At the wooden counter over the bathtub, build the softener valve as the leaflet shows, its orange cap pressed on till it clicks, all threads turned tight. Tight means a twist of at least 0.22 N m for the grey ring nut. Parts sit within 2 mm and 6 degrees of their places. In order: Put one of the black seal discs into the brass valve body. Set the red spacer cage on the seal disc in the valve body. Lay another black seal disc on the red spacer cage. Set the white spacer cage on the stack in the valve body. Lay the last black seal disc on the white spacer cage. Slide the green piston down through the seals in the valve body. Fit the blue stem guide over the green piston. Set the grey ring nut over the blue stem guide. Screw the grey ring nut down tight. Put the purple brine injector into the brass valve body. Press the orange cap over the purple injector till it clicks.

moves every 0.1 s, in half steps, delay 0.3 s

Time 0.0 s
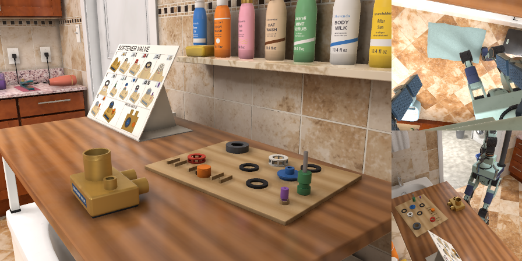C514 R398511390500600499586499450138e392416306

hold
B505500500
B518501500
B534502500
B546502500
B552503500
B550503500
B542502501
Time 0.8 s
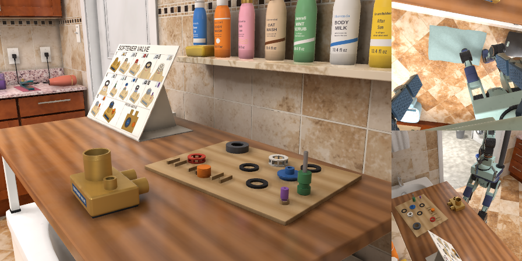C514 R403511401500600499586499450138e398416317

B527501501
B511500500
hold
hold
hold
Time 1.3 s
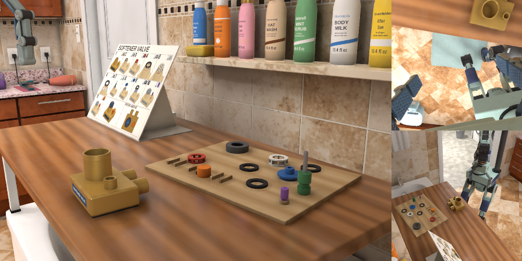C514 R412512418500600499587499450138e406416334

hold
hold
R523504506
R551510513503500501500
R580516520
R596518524500500500491
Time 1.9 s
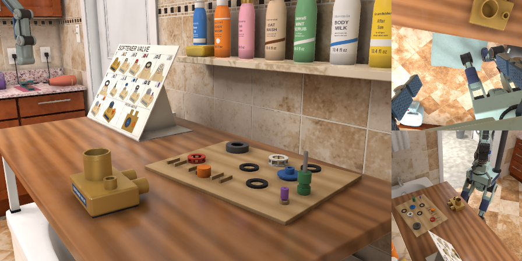C514 R412512417500600499587499450138e406416334

R604520526
R606524525500500500482
R606524525502500499500
R604524526501500497490
R606526527
